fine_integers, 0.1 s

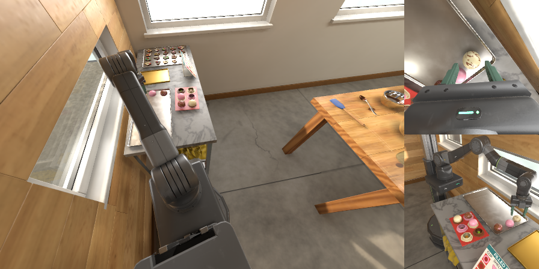R 807 70 51, 0 0 -100, 77 64 0, 62. Base. Camera -100 -26 692, 52 -21 -83, -37 -93 0
80662,7038,5133,-13361,-28399,-30,6207,0,0,0

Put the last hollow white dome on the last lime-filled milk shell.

80669,7113,3536,-13364,-28409,-35,6207,-5,-8,0
